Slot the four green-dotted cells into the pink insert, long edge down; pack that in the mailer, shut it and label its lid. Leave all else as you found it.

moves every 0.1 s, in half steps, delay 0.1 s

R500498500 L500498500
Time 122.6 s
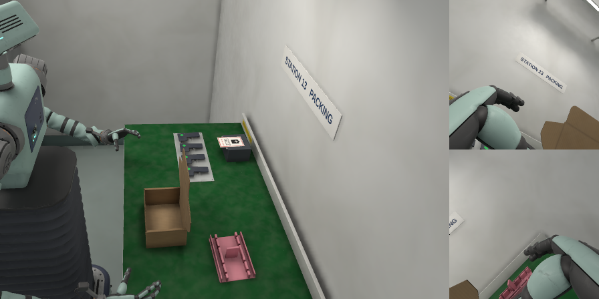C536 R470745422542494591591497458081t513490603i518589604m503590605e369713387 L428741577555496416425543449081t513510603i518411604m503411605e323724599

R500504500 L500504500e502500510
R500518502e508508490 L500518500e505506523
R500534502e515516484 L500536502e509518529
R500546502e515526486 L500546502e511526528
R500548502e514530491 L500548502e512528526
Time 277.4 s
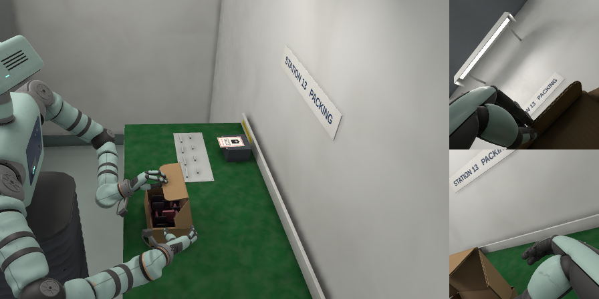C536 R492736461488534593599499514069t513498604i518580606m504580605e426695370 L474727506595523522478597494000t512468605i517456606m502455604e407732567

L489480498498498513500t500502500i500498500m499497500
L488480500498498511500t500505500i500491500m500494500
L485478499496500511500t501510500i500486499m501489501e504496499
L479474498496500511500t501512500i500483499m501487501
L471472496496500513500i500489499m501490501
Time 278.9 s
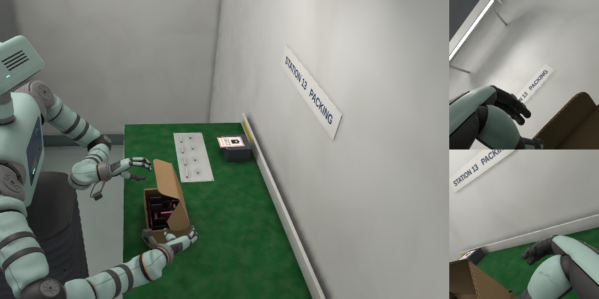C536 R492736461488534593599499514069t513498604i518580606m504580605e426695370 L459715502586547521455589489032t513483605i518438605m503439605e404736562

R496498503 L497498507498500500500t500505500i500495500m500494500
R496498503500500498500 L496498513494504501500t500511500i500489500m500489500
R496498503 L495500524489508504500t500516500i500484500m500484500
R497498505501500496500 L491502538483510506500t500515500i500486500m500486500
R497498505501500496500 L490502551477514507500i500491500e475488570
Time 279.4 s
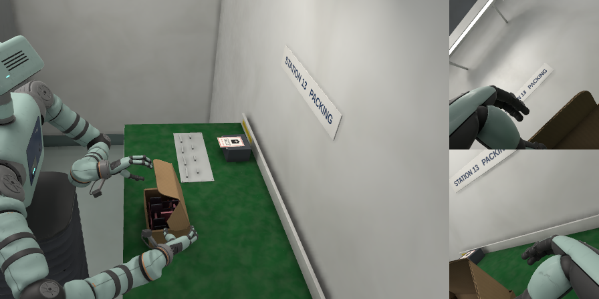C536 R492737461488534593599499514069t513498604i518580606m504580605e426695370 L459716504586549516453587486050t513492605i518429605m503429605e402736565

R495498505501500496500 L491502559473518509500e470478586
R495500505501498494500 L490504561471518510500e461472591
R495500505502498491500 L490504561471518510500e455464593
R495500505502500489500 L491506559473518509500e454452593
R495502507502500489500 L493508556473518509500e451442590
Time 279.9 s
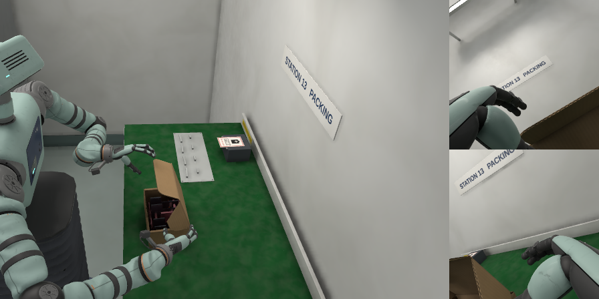C536 R491737462489534594599493515069t513498604i518580606m504580605e424699370 L457717519582557489442578474069t513502605i518420605m503420605e393730588

R495502507504498489500 L496510552471518510500e449436582
R495504505504498487500 L498512549471518508500e447432572
R495502507504498487500 L501514547473518508500
R493502507502498487500 L505518544473518509500
R495502507502498487500 L506520542471518510500
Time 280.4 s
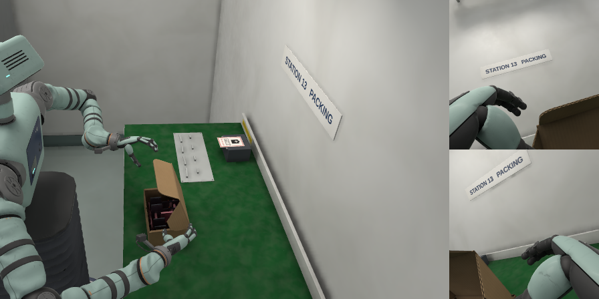C536 R490738464491532594597481515069t513498604i518580606m504580605e422706372 L456721532572557460431564467069t513502605i518420605m503420605e378713610

R498500509502498489500 L509524537471518510500
R500500510502498491500 L513524534471520510500e462486512
R502498512501498494500 L515526532471520510500e462510502
R505494513501496496500 L516530527471520510500e464532493
R507492515500494498500 L515530525473518509500e466552482
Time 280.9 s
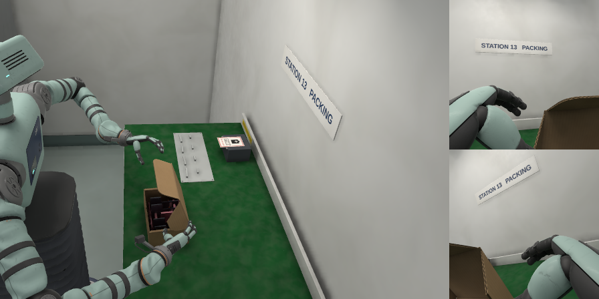C536 R490739467492532595595472517069t513498604i518580606m504580605e422711374 L459728541557548434419547465069t513502605i518420605m503420605e366706615

R509492514 L517532525473518509500e470566471
R509492514498496498500 L521534524471518510500
R509492514498494498500 L528532517477516509500
R509490514 L539526502485512505500
R507492513500496500500 L547512489492510502500
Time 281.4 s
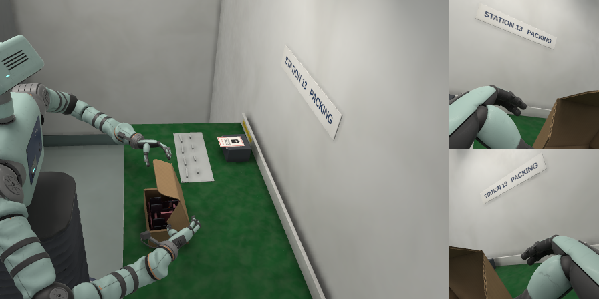C536 R493738471488533594593471522069t513498604i518580606m504580605e427709377 L465737547540534415410531470069t513502605i518420605m503420605e361722608

R506494511 L545496481500510502500
R504494509498498500500 L539488482504510501500
R503496505t500503501 L530488488504508501500
R498496509500498498500t499504501 L516492487502506502500
R489498515500496498500 L502496481502506500500t500498500
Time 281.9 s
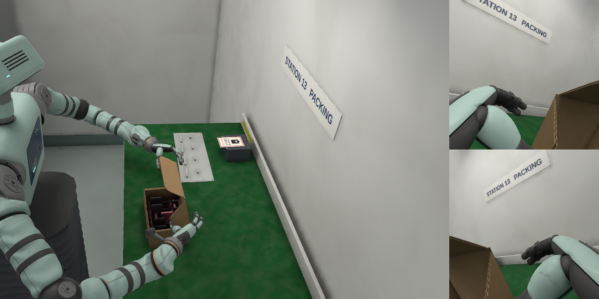C536 R495737473485533593593472525070t513497604i518580606m504580605e430707379 L476738543531533411407529478071t513503604i518420605m503420605e374723605

R482500520498492498500 L497498474502508500500t500497500
R477502529496488499500 L497500464504510501500
R479502537496486499500 L500500459504514501500t499496500
R482500540496484499500 L506498458504516501500
R487498537496484499500 L507498464504514501500t499496501
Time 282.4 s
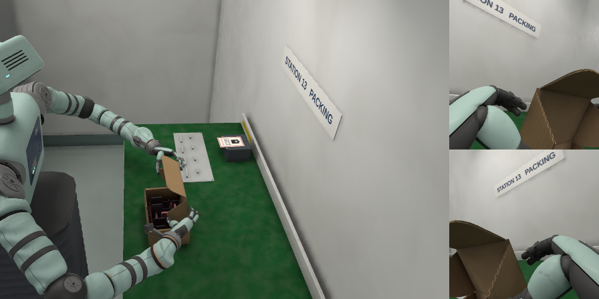C536 R491738480478536591590471534067t512500605i518580606m504580605e434706382 L476738535522536409405529488071t513503604i518420605m503420605e380721604

R491496528496488499500t501501500 L506496470504510499500t500496501
R493494518498492500500 L502494481502508500500i500503500m501501500
Rt501500500 L498496490t502494501
Rt501500500 L497496496i500503500
Rt502500500 Li500503501
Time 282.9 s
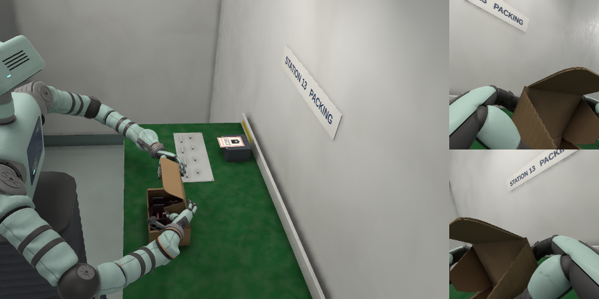C536 R489738487469538587586472543068t512499605i518580606m504580605e438703387 L478738529514538408404528497070t512501604i518419605m503420605e386719603

Rt502500500
Rt502501500
Lt502499500
R500498498t502501500 Li501502500
Lt502500500
hold
Rt501502500 Lt501501500
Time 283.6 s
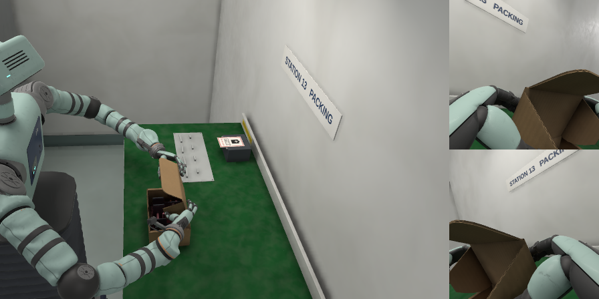C536 R489738486469538587586472543070t513498604i518580606m504580605e438703387 L478738529514538408404528497067t513500605i518421605m504420605e386719603

hold
Rt500505500i500499500m500498500 Li500501500
R496496501498498500500i500500499m500499500 L502496498500502502500t501501500
R496494499496496503500t500511501i500496500m500497500 L505496495503508504500
R494496499494492501500t500518501i500490501m500494500 L509496492503514504500i500500501
R490498500495486497500t501520500i500488501m500492500 L511494492503520504500i500499500
R484504501496484489500t500497500i500500499m500499500 L502498489507524496500
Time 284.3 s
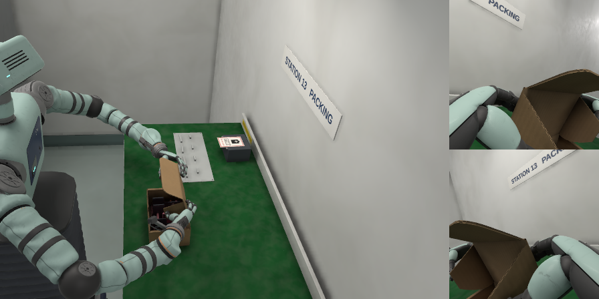C536 R488738486466540585584474547059t512505605i518576606m504577605e440700387 L479738528508539408404527503068t513502604i518421605m504420605e389717602

R480506500496484482500t500490499i500504499 L491502487510524488500
R477508498501488475500t500485499i500506499 L482506489510516480500
R477510497505494473500t501490499 L476508495511508473500
R478508494505498474500t501493499i500501500 L475508497509504472500t500498501
R485506495504500479500i500499500 L479508498505502474500
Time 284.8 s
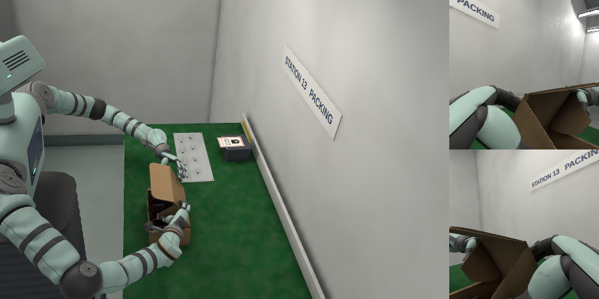C536 R483741486464548580572460556064t512500604i518577605m504576605e439703387 L477740526498547412410538522070t513502604i518420605m504420605e391719600

R489504496504500487500t501499500 L485506499503500483500
R493502497501500494500t501501500 L492504500502500489500t500499500
R496500493499498496500t501503500 L493500507501502496500
R500500488497494496500t501506501i500497500m500499500 L494496520502502502500
R499498486496492499500t501510502i500494501m500497500 L498492529503504504500
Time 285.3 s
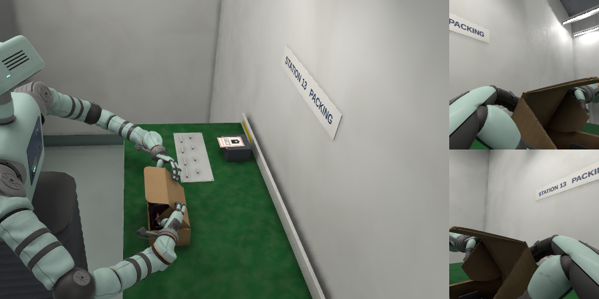C536 R481742484469550581566451556066t512497604i518577605m504576605e436706385 L474742527504550413417550525068t513501605i518420605m504420605e387723599

R497498486494492499500 L503486536502506502500
Rt500507501 L513474536506502501500
Rt500502500i500497500 L518464529514494499500t500501500
Rt499496499i500503499m500503500 L510458510520486500500
Ri500504499 L500458492522480500500
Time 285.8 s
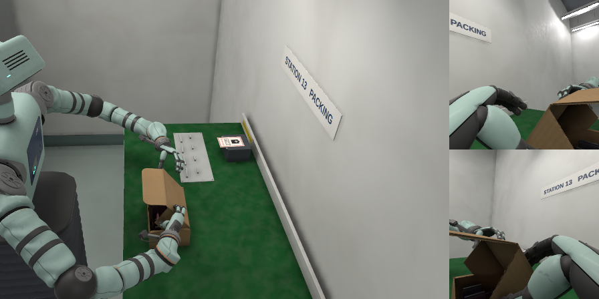C536 R481743482466553577563452561054t513507605i518574606m504574605e437703385 L476737536502556417416547529068t513501605i518420605m504420605e389716604

L496472489514486499500
Ri500501500
L498496500
R500496500 L498496500500500500500
hold
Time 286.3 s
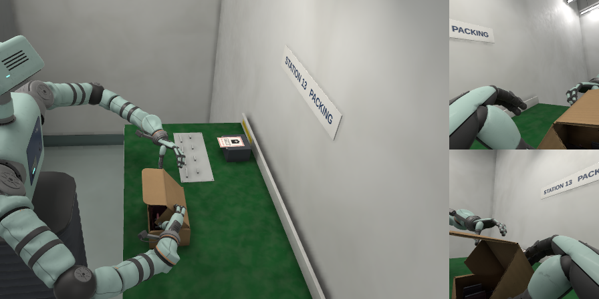C536 R481743481466553577563452561062t512502605i518577605m504576605e437703385 L477732535510564424414544526069t513502605i518420605m504420605e389705609

hold
L497492496502498500500
L497488495506494501500
L496484491508492500500
R498498498 L494480493510488500500
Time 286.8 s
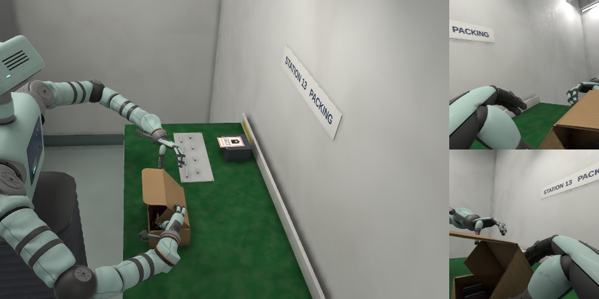C536 R481743482466553577563452561061t512502605i518577605m504576605e437703385 L476731534512566426413543524069t513502605i518420605m504420605e390702610

L495482495508490500500
L494482491506492501500
L493478485513490502500
L493470483516484501500e548354476
L493462485520478500500e545360460
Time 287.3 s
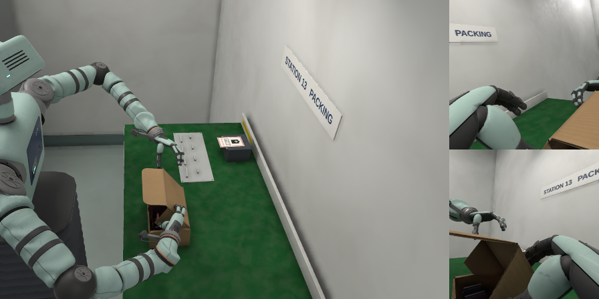C536 R481743482466553577563452561061t512502605i518577605m504576605e437703385 L476727532518572433411541520069t513502605i518420605m504420605e396679611

L495460485525474501500e538370447
L494460481527474503500e533388442
L492464479527474503500e529412441
L492464473527474503500e530426437
L491470467527474503500e534444434
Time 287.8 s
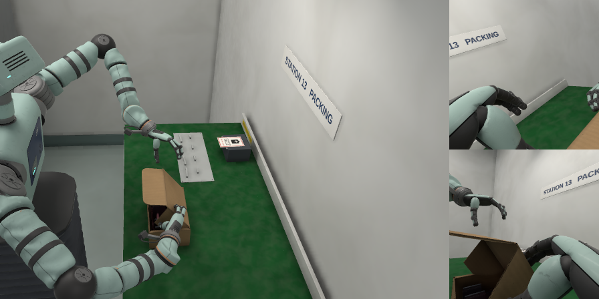C536 R482743481466553577563452561061t512502605i518577605m504576605e437703385 L475718528531584455407537506069t513502605i518420605m504420605e405647598

L490476459527474501500e538454427
L489480453525474501500e543464418
L487488444525474501500e549480410
L485496434525474503500e555496397
L484504432523474503500
